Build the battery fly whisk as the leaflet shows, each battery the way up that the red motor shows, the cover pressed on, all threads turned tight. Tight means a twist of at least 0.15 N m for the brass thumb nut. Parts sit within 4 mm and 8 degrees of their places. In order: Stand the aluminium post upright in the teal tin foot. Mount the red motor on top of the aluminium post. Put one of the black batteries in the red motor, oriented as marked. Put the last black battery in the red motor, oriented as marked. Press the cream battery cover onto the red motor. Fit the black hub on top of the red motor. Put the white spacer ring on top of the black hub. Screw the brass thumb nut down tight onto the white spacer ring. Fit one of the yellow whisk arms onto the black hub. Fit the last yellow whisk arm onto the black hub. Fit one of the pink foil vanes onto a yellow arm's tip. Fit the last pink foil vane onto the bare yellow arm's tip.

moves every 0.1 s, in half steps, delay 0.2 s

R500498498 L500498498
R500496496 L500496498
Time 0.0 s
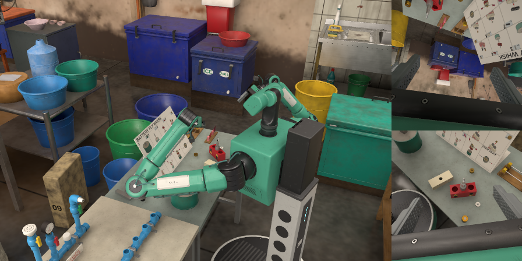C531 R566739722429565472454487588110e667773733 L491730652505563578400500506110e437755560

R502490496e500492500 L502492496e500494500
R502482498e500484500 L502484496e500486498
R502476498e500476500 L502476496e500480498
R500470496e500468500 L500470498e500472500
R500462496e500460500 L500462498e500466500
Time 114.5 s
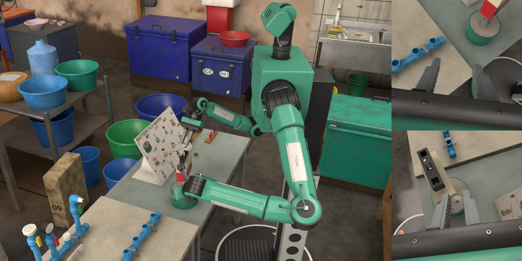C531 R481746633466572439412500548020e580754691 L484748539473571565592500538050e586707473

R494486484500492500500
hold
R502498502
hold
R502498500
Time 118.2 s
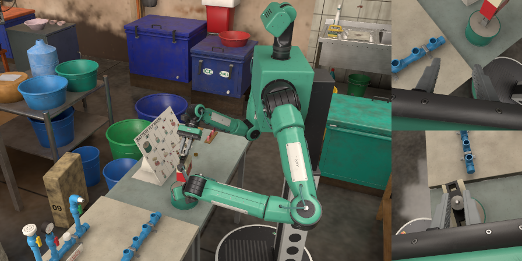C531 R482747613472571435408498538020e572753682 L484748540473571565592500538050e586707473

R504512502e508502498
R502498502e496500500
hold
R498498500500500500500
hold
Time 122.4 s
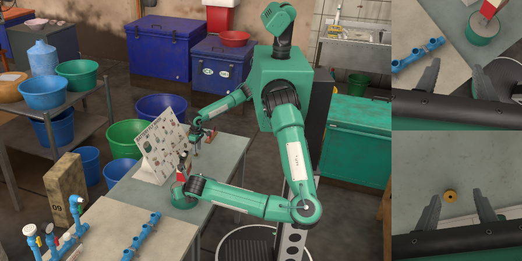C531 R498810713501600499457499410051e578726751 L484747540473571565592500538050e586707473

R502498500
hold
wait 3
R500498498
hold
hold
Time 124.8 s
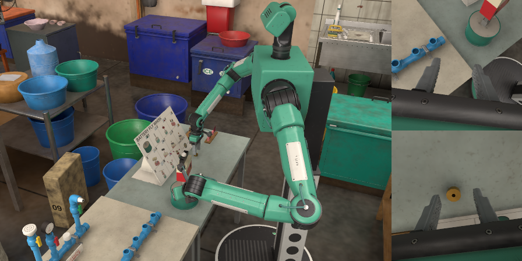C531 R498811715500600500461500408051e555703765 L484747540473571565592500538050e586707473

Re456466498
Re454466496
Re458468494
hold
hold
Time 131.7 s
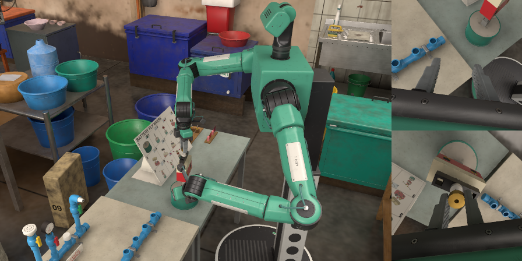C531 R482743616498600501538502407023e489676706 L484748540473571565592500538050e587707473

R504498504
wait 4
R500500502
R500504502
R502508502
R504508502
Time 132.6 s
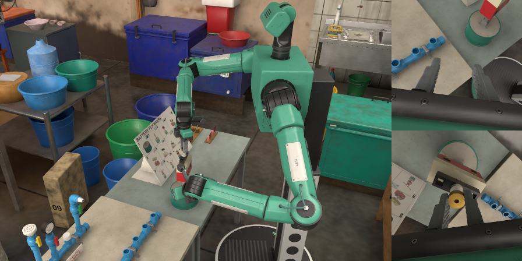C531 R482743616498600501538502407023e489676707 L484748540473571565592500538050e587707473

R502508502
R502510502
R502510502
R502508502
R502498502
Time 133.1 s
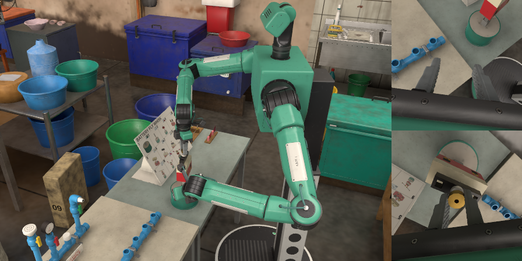C531 R482746616498600501538502407023e489677706 L484748540473571565592500538050e587707473

hold
hold
hold
hold
hold
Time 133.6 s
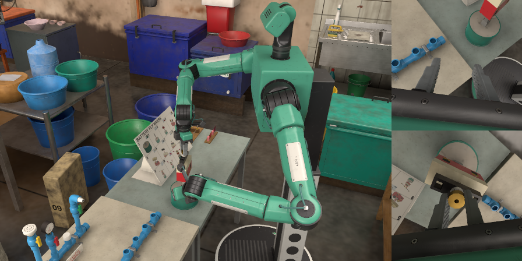C531 R482747616499600501538502407023e490678706 L484748540473571565592500538050e587707473

R502498504500508502500
R502498504500548502500
R502498504500592500500
R502498504500614500500
R502498504500616502500
R502498504500616502500
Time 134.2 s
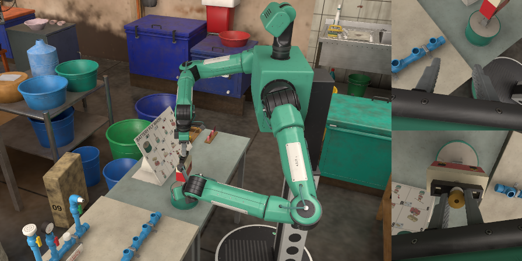C531 R482747616499600501494501400023e490680707 L484748539473571565592500538050e587707473

R502498504500616502500
R502500504500618500500
R502500502500618502500
R502500502500618502500
R502500504500616502500
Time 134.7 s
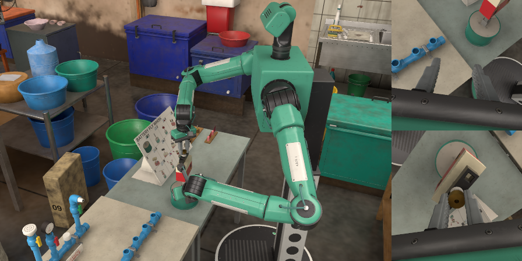C531 R482747616499600501409499459023e493688708 L484748539473571565592500538050e587707473

R502500504500616502500e520544498
R502500504500618502500
R502500502500618502500
R502500502500618502500
R502500502500618502500
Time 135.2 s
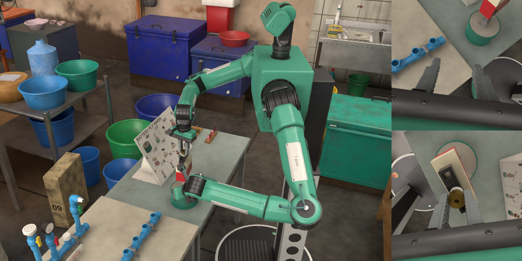C531 R483747617499600501421498561023e498699707 L484748540473571565592500538050e587707473

R502500502500616502500e510522494
R502500502500616502500e504510496
R502500502500616502500e498500498
R502500502500618502500e498498498
R502500502500618502500e500500498
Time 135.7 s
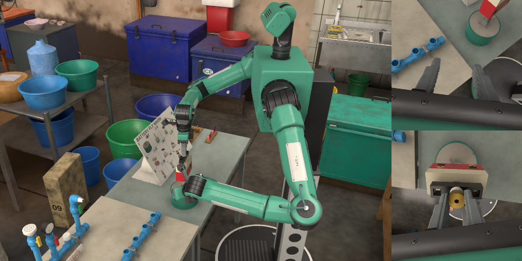C531 R483747616499600501517499599023e502707705 L484748539473571565592500538050e587707473

R502500502500618502500
R500500502500616500500
R500500502500616500500
R502500502500610502500
R502500502500570502500
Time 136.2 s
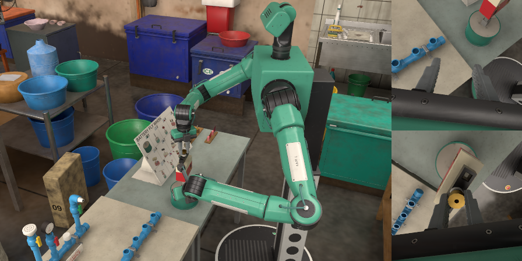C531 R483747616499600501595501531023e504711704 L484748540473571565592500538050e587707473

R502500504500526502500
hold
hold
R500500502500500500513
R500498504500492500500
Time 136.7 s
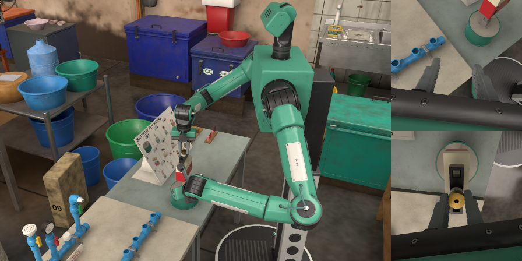C531 R483747616498600501599502490023e508717702 L484748539473571565592500538050e587707473

R502498502500450500500
R502496502500406502500
R502498502502384502500
R502498500502380500500
R502498500500382500500
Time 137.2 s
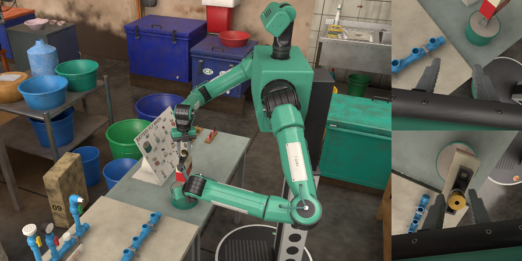C531 R482747617498600501594501535036e506713704 L484748540473571565592500538050e587707473

R504498502500382500500
R504498502500380500500
R502498502500380500500
R502498502502380500500
R502498502502380500500
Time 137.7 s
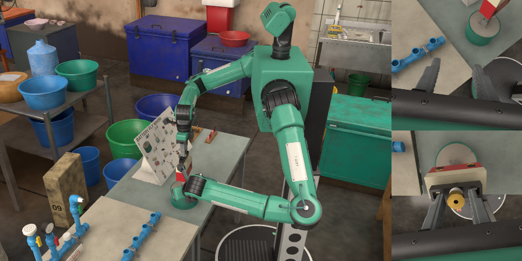C531 R482747616498600501510499599036e498700707 L484748540473571565592500538050e587707473

R502498500500380498500
R502498502500380498500
R504498502500382500500
R504498502500382500500
R502498502500380500500
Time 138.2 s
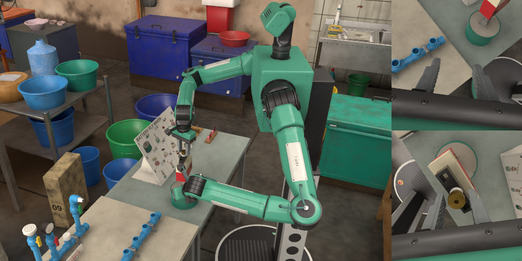C531 R482747616498600501416498554036e494689707 L484748539473571565592500538050e587707473

R502498502500380500500
R502498502502380500500
R502498502502380500500
R502498502500380500500
R504498502500380500500
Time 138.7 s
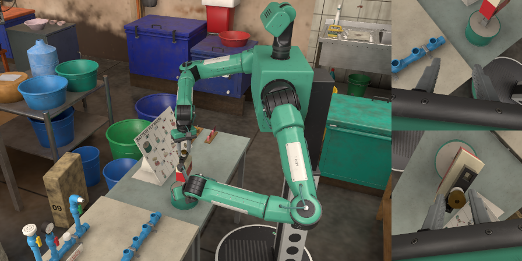C531 R482747616498600501414499449036e490680707 L484748540473571565592500538050e587707473

R504498502502380500500
R502498502502380498500
R500498502502382498500
R502498502500382500500
R502498502500380500500
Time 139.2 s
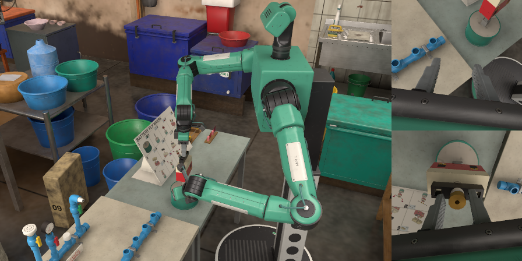C531 R482747616498600501508501400036e488673706 L484748540473571565592500538050e587707473

R504498502502380500500
R504498502502380500500
R502498502500388500464
R502498502500430500500
R502498502500474500500
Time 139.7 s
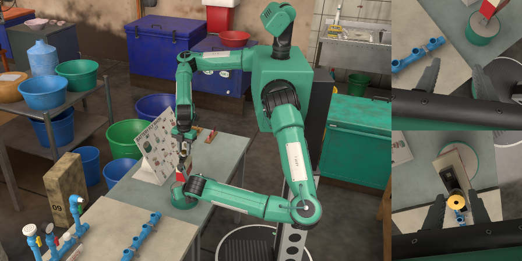C531 R483747616498600501592502462035e487666704 L484748540473571565592500538050e587707473

hold
hold
hold
R502498502500508500500
R502498502500550500500
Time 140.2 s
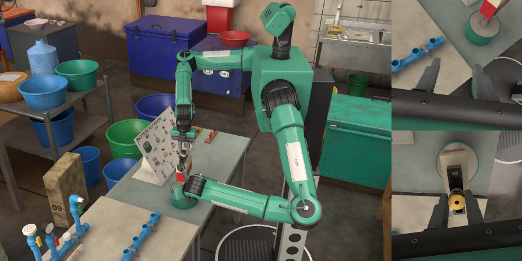C531 R482747616498600501598502482025e487665704 L484748540473571565592500538050e587707473

R502498502500594500500
R502498502500616500500
R502498502498618502500
R502498502498620502500
R502498504498620500500
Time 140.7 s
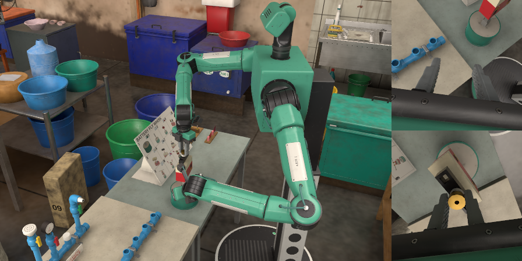C531 R482747616499600501565502424025e487668704 L484748539473571565592500538050e587707473

R502500502500620500500
R502500502500620502500
R502500502500620502500
R502500504498620502500
R502500502498620500500
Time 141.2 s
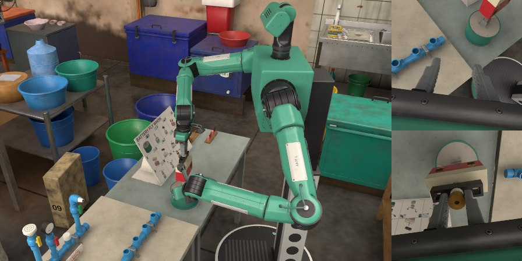C531 R483747616498600501461501408024e489675706 L484748539473571565592500538050e587707473

R502500502498620500500
R502500502498620502500
R502500502498618502500
R502500502500618502500
R502500502500620502500
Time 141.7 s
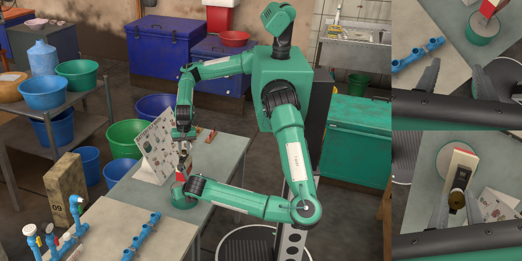C531 R483747616499600501400499494024e491683707 L484748540473571565592500538050e587707473

R502500502500620502500
R502500504498620502500
R502500504498620502500
R502500502500620500500
R502500502500620500500
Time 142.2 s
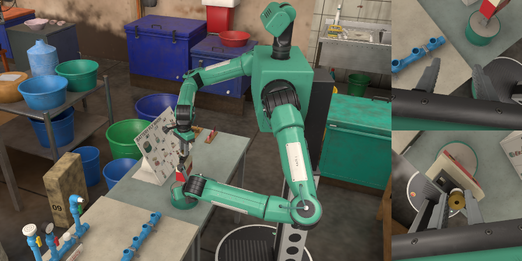C531 R483747616498600501450499586024e495692708 L484748539473571565592500538050e587707473

R502500502500620500500
R502500502500620500500
R502500502500620500500
R502500502500620502500
R502500502500620502500
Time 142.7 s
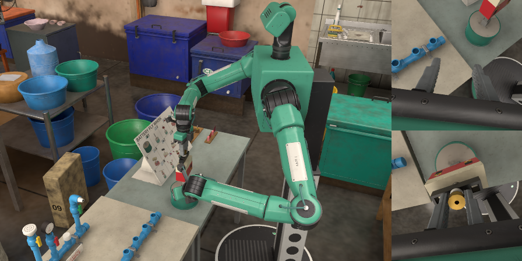C531 R482747616499600501555500583024e500703706 L484748539473571565592500538050e587707473

R502500502498620502500
R502500502498612500500
R502500502500570500500
R502500502500526502500
hold
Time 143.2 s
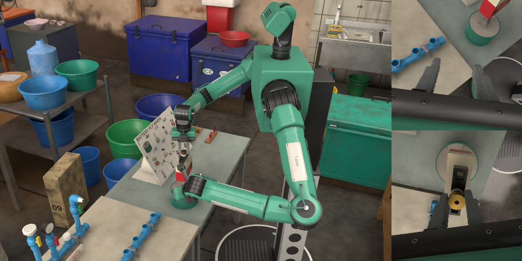C531 R483747617499600501600501494024e507715703 L484748540473571565592500538050e587707473

R500500502
R500500502500498500512
hold
R502498500500490502500
R502496500500450502500
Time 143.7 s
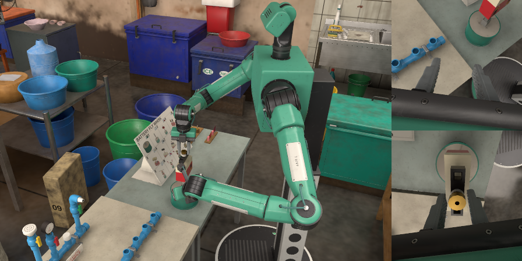C531 R482748617499600501599501490036e508717702 L484748540473571565592500538050e587707473

R502496502500406500500
R502498502500386500500
R504498502500382500500
R504498502500380500500
R502498502500380500500
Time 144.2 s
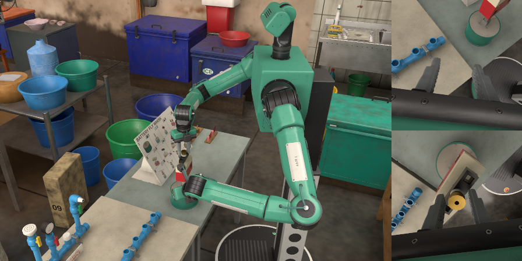C531 R482748616498600501584501555036e504710704 L484748540473571565592500538050e587707473

R502498500502380500500
R502498500502380500500
R502498502500380500500
R502498502500380500500
R504496502500382500500
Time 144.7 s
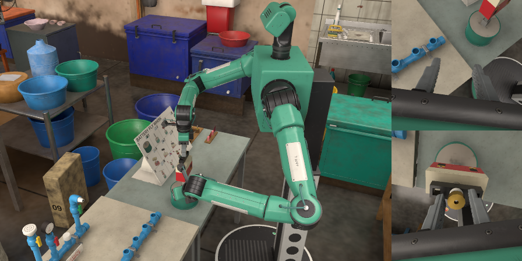C531 R482748616498600502488498599036e497698707 L484748539473571565592500538050e587707473

R502496502500382500500
R502498502502380498500
R502500502502380500500
R502498502500380500500
R502498502500380500500
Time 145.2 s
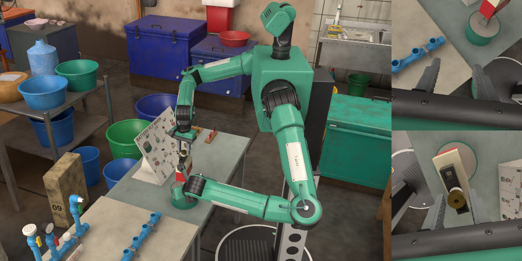C531 R482747616498600502406498534036e493687707 L484748540473571565592500538050e587707473

R504498502502380498500
R504498502502380500500
R502498502500382500500
R502498502500380498500
R502498502502380498500
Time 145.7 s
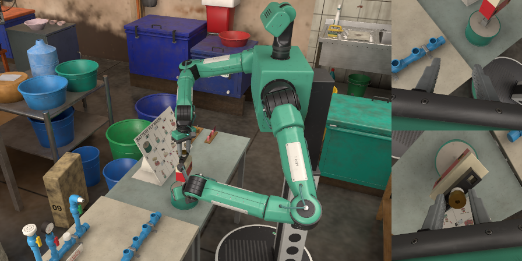C531 R483748616498600501428499431036e490678707 L484748540473571565592500538050e587707473

R502498502502380500500
R502498502500380500500
R504498502500380500500
R502498502500380500500
R502498502502380500500
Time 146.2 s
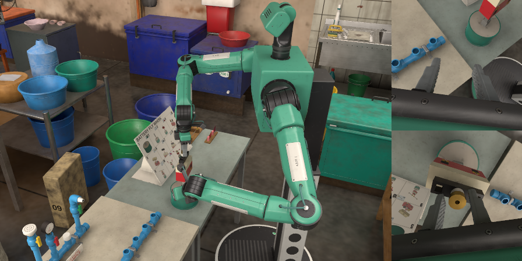C531 R482747616498600501529501404036e488671705 L484748539473571565592500538050e587707473

R502498502502382500500
R504498502502390500464
R502500502500430500500
R502498502500474500500
R502498502500496500500
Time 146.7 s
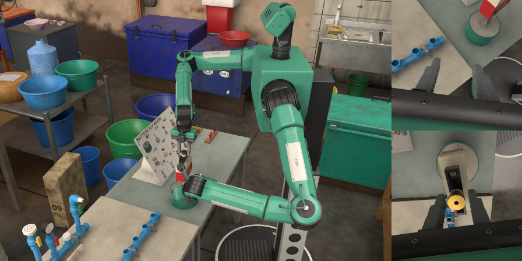C531 R483747616498600501597502477026e487665704 L484748539473571565592500538050e587707473

hold
hold
R502498502500508500500
R502498502500548500500
R502498502500594500500
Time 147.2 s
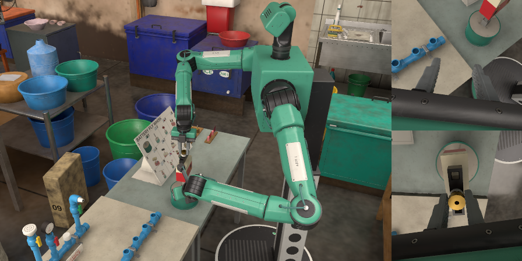C531 R482747616498600501598502481025e487665704 L484748540473571565592500538050e587707473

R502498502498616500500
R502500502498620502500
R502500502498620502500
R502500502498620502500
R502500502498618500500
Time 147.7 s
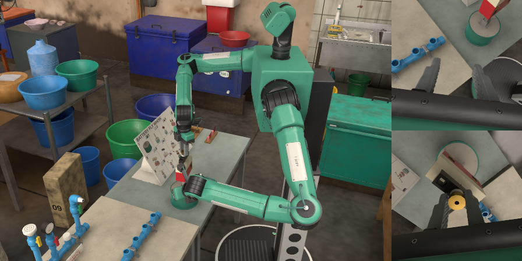C531 R483748616498600501546502411025e487669705 L484747540473571565592500538050e587707473

R502500502498620500500
R502500504498620500500
R502500502500620502500
R502500502500620502500
R502500502498620502500
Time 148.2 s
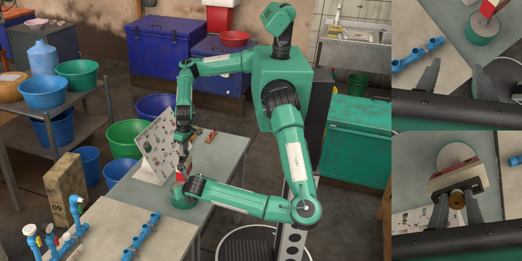C531 R483748616499600501442500419025e489676706 L484748539473571565592500538050e587707473

R502500502498620502500
R502500502498620502500
R500500502498620502500
R500500502498620500500
R500500502500620502500
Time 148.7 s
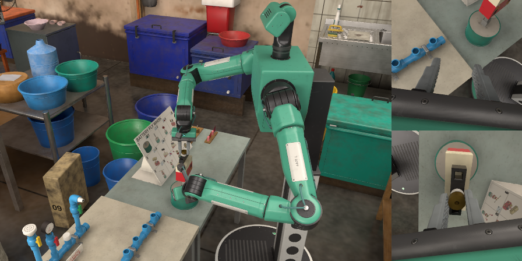C531 R483748616499600501401498516025e492685707 L484748540473571565592500538050e587707473

R502500502500620502500
R502500504500620502500
R502500504500618502500
R502500504500618502500
R502500502500620500500
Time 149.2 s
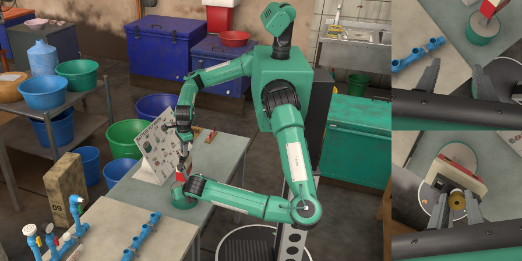C531 R482748616499600501470499595025e496695707 L484748539473571565592500538050e587707473

R502500502500620500500
R502500502500620500500
R502500502498620502500
R502500502498620502500
R502500502498620500500
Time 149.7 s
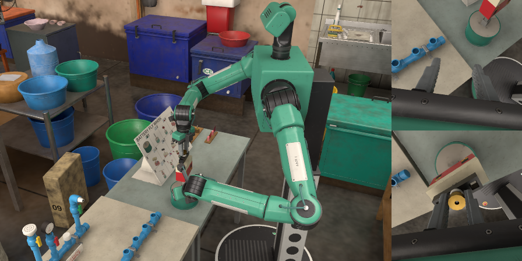C531 R482748616499600501572500569025e501706706 L484748540473571565592500538050e587707473

R502500502500612500500
R502500500500570502500
R502500500500526502500
hold
hold
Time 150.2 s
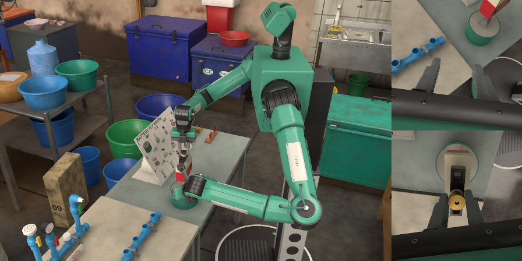C531 R483748616499600502600502490025e508717702 L484748539473571565592500538050e587707473

R500500502498498500511
R500498502498492500500
R502498502500454502500
R504498502500414502500
R502498502500394500500
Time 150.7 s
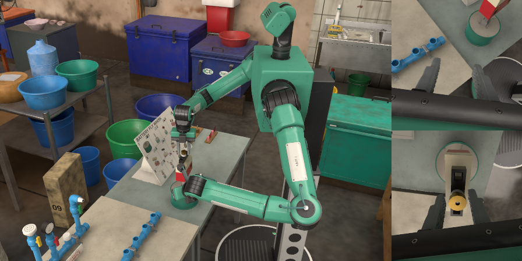C531 R482748616499600501600501496036e508717702 L484748540473571565592500538050e587707473

R502496502500390500500
R502498502500390500500
R504498502502390500500
R502498500502390500500
R502498500500388500500
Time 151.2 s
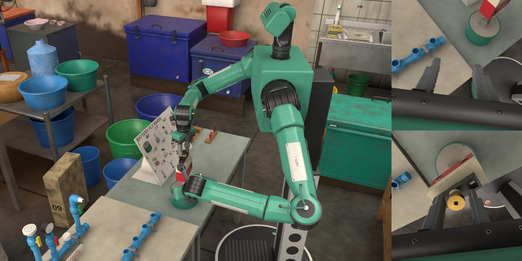C531 R482748617499600501560500580036e502706706 L484748540473571565592500538050e587707473

R504498502500390500500
R504498502500390500500
R502498502500390500500
R502498502500390500500
R502498502500390500500
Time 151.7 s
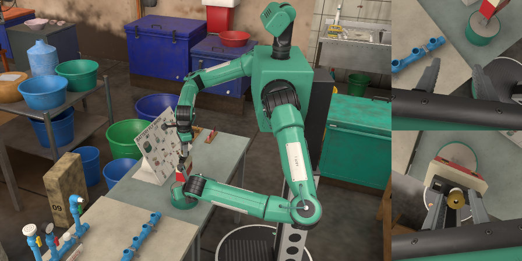C531 R483748616498600501462498593036e496695707 L484748540473571565592500538050e587707473

R502498502500390498500
R502498502502390500500
R502498502502390500500
R502498502500390500500
R502498502500390498500
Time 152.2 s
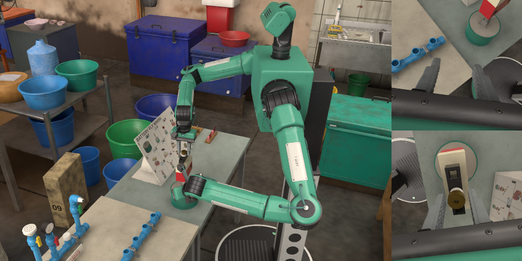C531 R483748616498600502401498516036e492686707 L484748540473571565592500538050e587707473

R504498502500390500500
R504498502500388500500
R502498502502390500500
R502498500502390500500
R502498502500390500500
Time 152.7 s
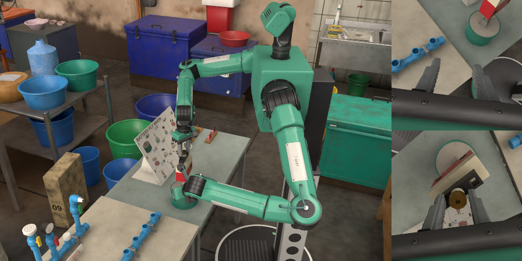C531 R483748617498600501435500424036e490678707 L484748540473571565592500538050e587707473

R502498502500396498464
R502498504500436500500
R504498502500476500500
hold
R502500502
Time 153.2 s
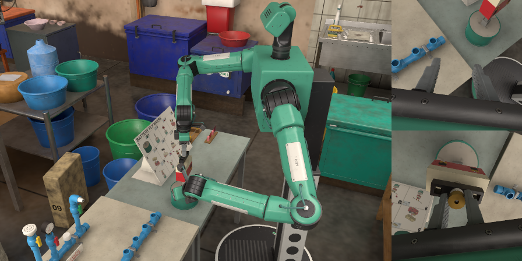C531 R482748616498600501508501400024e488672706 L484748540473571565592500538050e587707473

hold
R502500502500508500500
R502500502500546500500
R502500502500586500500
R502500502500606500500
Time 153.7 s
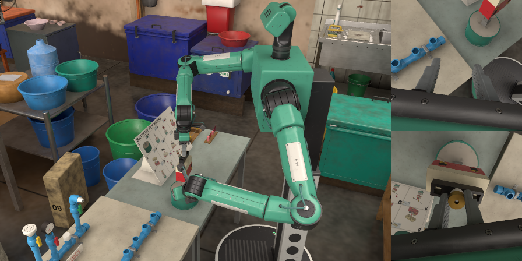C531 R482748616498600501507501400023e488672706 L484748539473571565592500538050e587707473

R502500504498612500500
R502500504498612502500
R502500502500610502500
R502500502500610500500
R502500502500610502500
